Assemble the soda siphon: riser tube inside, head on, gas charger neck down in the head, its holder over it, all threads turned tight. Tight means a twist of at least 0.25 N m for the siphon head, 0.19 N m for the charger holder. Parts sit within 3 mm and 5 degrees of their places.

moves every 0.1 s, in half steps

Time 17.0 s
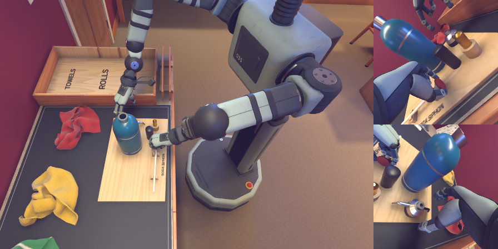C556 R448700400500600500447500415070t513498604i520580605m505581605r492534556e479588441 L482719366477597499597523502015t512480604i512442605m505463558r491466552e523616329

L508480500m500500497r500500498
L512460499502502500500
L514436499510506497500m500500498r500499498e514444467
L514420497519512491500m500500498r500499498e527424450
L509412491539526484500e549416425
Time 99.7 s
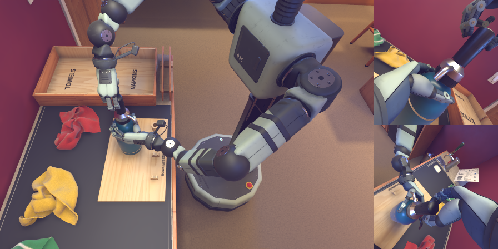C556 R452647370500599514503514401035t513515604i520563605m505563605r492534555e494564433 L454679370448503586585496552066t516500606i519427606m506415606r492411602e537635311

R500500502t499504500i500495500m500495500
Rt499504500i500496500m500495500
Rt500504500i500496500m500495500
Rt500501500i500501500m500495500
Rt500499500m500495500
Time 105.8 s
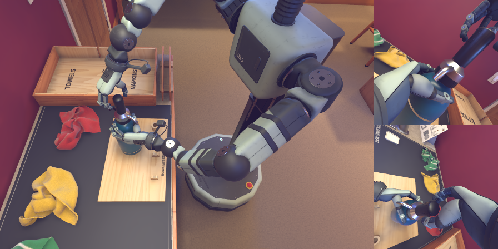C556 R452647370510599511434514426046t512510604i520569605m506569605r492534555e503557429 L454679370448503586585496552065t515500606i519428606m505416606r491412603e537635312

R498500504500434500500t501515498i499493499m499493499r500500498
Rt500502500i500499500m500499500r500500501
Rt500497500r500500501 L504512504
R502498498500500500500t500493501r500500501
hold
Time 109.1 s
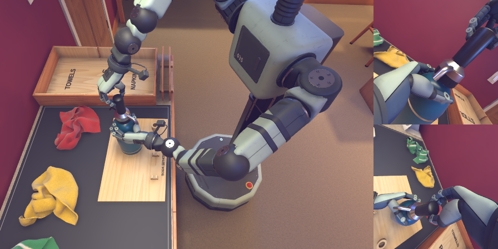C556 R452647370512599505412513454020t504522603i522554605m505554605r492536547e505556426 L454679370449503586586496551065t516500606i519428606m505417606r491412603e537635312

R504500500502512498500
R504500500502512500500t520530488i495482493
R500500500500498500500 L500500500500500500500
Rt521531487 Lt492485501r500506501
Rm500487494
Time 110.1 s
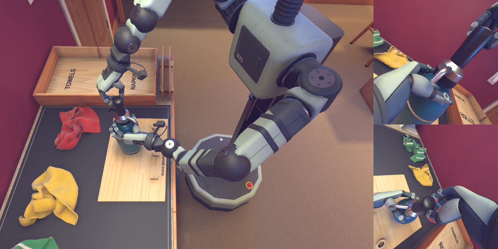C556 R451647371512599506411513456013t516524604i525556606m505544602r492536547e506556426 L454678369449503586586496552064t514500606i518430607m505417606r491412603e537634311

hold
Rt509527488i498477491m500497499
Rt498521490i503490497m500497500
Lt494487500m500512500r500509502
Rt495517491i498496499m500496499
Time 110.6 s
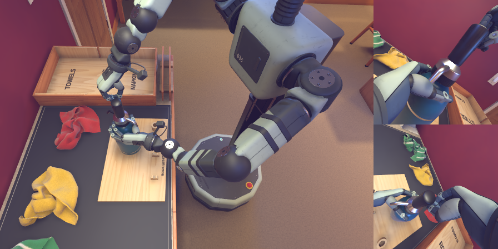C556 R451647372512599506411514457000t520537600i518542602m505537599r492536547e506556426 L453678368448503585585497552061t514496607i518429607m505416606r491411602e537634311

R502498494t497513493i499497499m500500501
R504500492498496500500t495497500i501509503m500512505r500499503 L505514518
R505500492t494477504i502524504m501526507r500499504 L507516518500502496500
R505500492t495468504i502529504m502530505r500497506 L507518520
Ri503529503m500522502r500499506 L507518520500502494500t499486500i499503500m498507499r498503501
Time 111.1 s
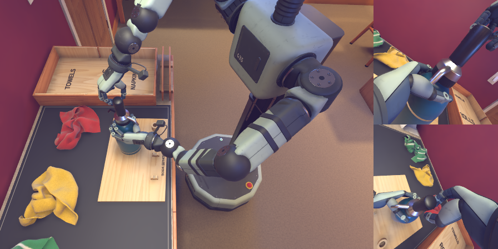C556 R452647371512599505412513455037t513515604i519565607m506563606r492533552e505556426 L454678371449503586586496551060t514496606i518430607m506417606r492411602e537634311

Rt499487500i503520499 L505518514500500496500t499482500i499505499m498508499
Ri501504499
Ri500498499 Lt498484499i499505499m498510500
Rt500501501i499495500 Lt497484499i499506500m498511500r499504501
hold
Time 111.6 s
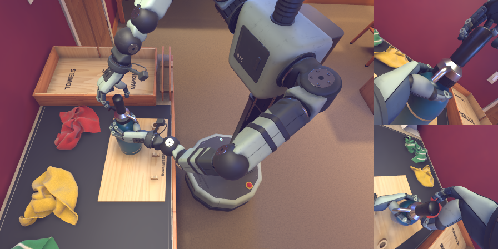C556 R452647370512599505412513455051t513507604i520572606m505570606r492534555e506557426 L453678371449503586586496551056t517492606i518430606m505417605r491410602e536634312

Ri500498500 Lt495485498i499508499m499513499r499505501
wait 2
R502498500t500501500i500499500
Lt494484499i499505500m498511500
hold
R502500500
R502500500 Lt493485499m499511500r500504501
R502500500500494500500t500501500i500499500m500498500
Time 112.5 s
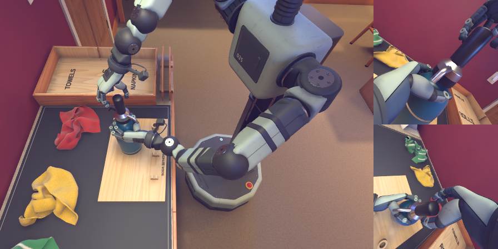C556 R452647370512599505412513455048t513509604i520570606m505570606r492534555e506557425 L453678371449503586586496552055t517492606i518431606m505417605r491411602e536634312

R504500498502456500500t500502500m500499500
R506500496502416500500t500512499i500495500m500494499r500500499 Lt492485499
R504498498500430500500t500502500i500498500m500499500r499500500
R502498502500468500500t500508499i500496499m500495499r500500499
Rt500496500i500501499m500501500r500500501
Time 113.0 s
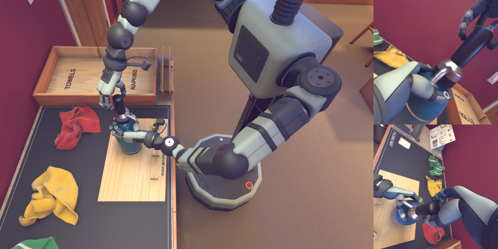C556 R452647370509599511439514422038t513515604i520566605m505566605r491534555e502558430 L453678371448503586586496552056t516493606i518431606m505418605r491411602e537634312

Ri500501500 Lt491484498r500504501
L506514500
R500500500
Rt500502500i500499500m500499500
R500500500t500505500i500495500m500495500
R500500500500502500500
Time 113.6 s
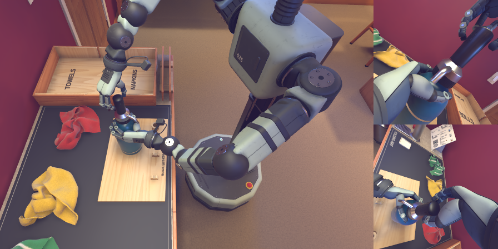C556 R452647370509599511439514422039t513514604i520566605m505565605r492534556e502558430 L453678371448503586586496552055t516492606i518431606m505418605r491411602e536634312

Rt500504500i500495500m500495500
R500500500500498500500t500504500i500495500m500495500 Lt490484498
R500500500500498500500t500499500i500495500m500495500
R500498500500502500500i500495500m500495500
Ri500495500m500495500
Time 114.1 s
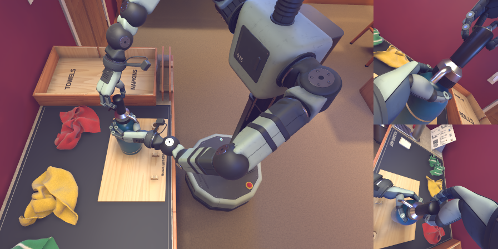C556 R452647370509599511439514422030t513515604i520558605m505557605r492534556e502558430 L453678371448503586586496552055t516492606i518431606m505418605r491411602e536634312

R502500500500498500500i500494500m500495500
R502500502t500501500i500499500m501500500
Rt500508499i499497499m500498499r500500499
Rt501515498i499494498m500495498r500500497
Rt501518496i499491497m499492497 Lt489484498r501504501
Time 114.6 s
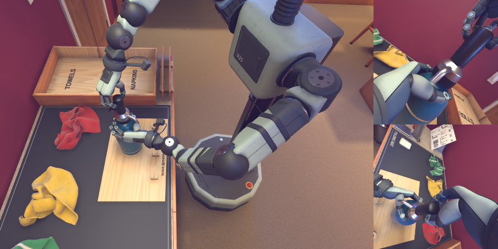C556 R452647370509599511440514422026t513517604i520556606m505555605r492534555e501558430 L453678371448503586586496552055t516493606i518432606m505418605r491411602e536634312

Rt501519495i499489496m499491496
R500500500500502500500t502528490i498485494m499486493r500500498
R500500500500506500500t503531489i497483494m500485493r500500498
R500498502500514500500t503532488i497482494m500483493r500500498
R500498502500522500500r500500498
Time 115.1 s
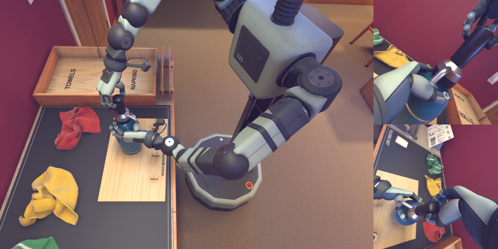C556 R452647370510599510434514426024t512518604i520555605m505555605r492534551e502558430 L453678371448502586586495552055t515493606i518432606m505418605r492411602e537634312

R500500502500528500500r500500498
R500500502500530500500
R498500504500530500500t507533488m499483492r500501498
R498500504502528500500
R498500504502530500500
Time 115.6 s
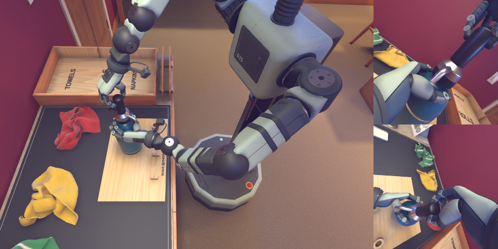C556 R452647369512599508418514445023t506518604i521553605m503555605r492535548e505557427 L453678371449502586586495552055t515493606i518432606m505418605r492411602e536634312

R498500504502530500500t512533487i497484494r500501499
R498500504500520500500
hold
Rt514533487r500501499 Lt488484498i500505500m500511500r500503501
R500500502
R500500502502502500500
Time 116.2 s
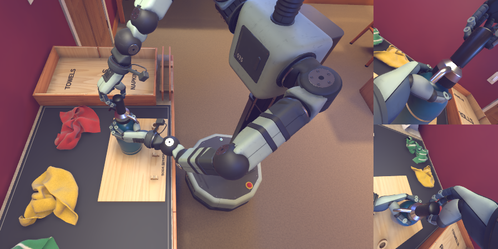C556 R452647370512599506412513454022t507519604i522553605m503554605r492536547e506557425 L453678371449502586586495551055t515493606i519432606m506418605r492411602e536634312

R500500502502510500500t515533487i495483493
R500500502502518498500
R500500502500522498500
R500500500500522500500t516533486m502486493
R502500500500516500500
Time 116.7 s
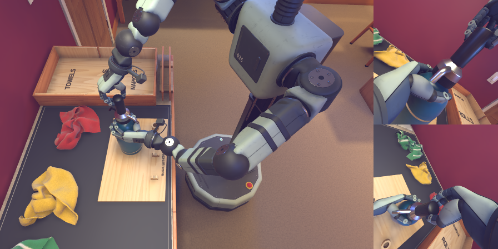C556 R452647370513599504407514466022t508519604i519554605m504552604r492536547e507557423 L453678371449502586586495551055t515493606i519432606m506418606r492411602e537634312

hold
hold
hold
R500500500500500500500
hold
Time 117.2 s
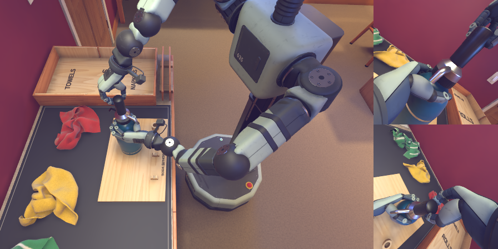C556 R451647371513599504406513469021t512519604i518555605m507551604r492536547e507557423 L453678371449502586586495551055t515493606i519432606m506418606r492411602e537634311

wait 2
Rt511531487m498488494
R504500494t506516496i500491497m499494497
R504500492500498498500t500499500i500500501m501500500
Ri500501500m501501500
R504502494500500498500m500502500
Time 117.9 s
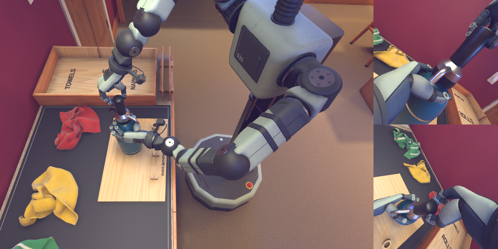C556 R451647371513599504406514468024t511517604i519556606m507551604r492536547e507557423 L453678371449502586586495551055t515493606i519432606m506418606r492411602e537634311

Rt501500500i499501499
Rt502500500i499501500m500502500
R504500498500498500500t503497500i500505500m501506500r500500501
Rt503494500i501510500m500513501r500499504
R502498498t503491500i501511500m500518501r500497505
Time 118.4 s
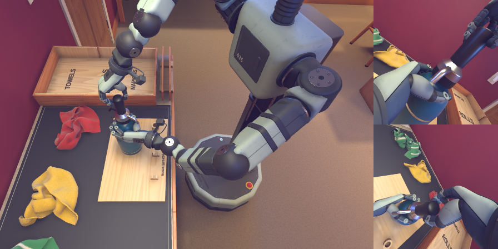C556 R452648370513599504406514468034t512514604i519562605m507559604r492536548e507557422 L453678371448503586585495552055t515493606i519432606m506418606r492411602e537634312

Rt501494500i501508500m499513500r500498506
Rt500498500m499505500
Rr500500503
R500492502t499499501i500502500m499501501r500500502 Lt493490500i499503500m499506500r500501500
R500472502t499497500i500504500m500503500 L506512502498498498500t499498500i500501500m500501500r500501500
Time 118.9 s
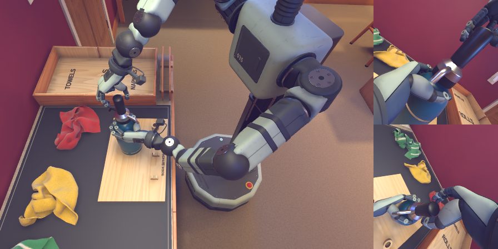C556 R452647370513599504406514468050t513508604i520570605m506571605r492534554e507557422 L453678371448503586585495552055t515493606i519432606m506418606r492411602e537634312

R498454504500496500500m500503500 L506510502t500501500i500499500m500499500r500499500
R493442514498486502500t500498500 L506508502498496498500
R478446535496468504500 Lt498501500i499499500m500499500r500499500
R458468567493440508500 Li499499500r500499499
R441488590491418511500 Lt497504500i499496499m500497500r500496497
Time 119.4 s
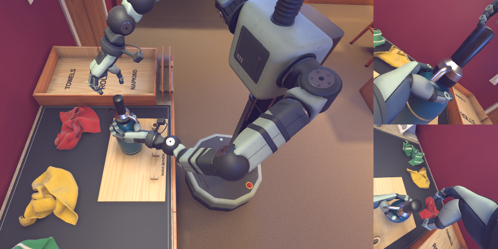C556 R447635376509599505416510446056t513505605i520573605m506574605r492534555e507552435 L454679371447503585584495553061t517495606i520429606m506415605r492409601e537634312

R436496598489412511500 Lt496511499i498490499m498492499r499492495
R441498588491420511500 Lt495517496i498482498m497488496r498490494
R458498567493438508500 L502502500500500500500t495521493i497478495m498488494r498490494
R474498542496458506500 Lt496521489i499481493m499490493r498491494
R491498517 Lt499512493i500489494m499490493r499492493
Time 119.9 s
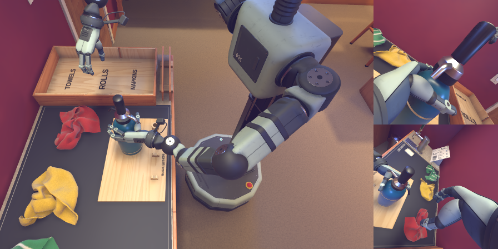C556 R433635396500600500464500407056t513505605i520573605m506574605r492534555e496559456 L453680371447504585584495553081t511519600i517404601m504400600r490396593e537634312

Lt499507495i501493494m499490492r499493494
R506498498500500500500 Lt502505496i501491493m500492493
R504498500 L508498494500502500500t502503497
L515498479t502501499i500497497m500498498
L526496462m500500501
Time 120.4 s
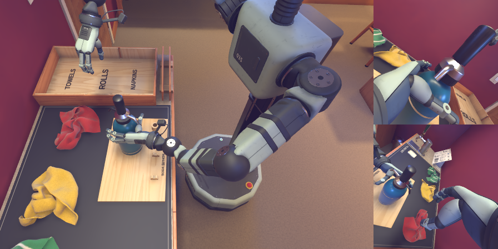C556 R433635397500600500466500406056t513505605i520573605m506574605r492534555e496559457 L455679369447504585585495553081t513527593i518394594m504390591r489389587e538634310

L533496448m500502501
L537494442m500503502
L538496442m500503502
L538496442m500503503
L539496444
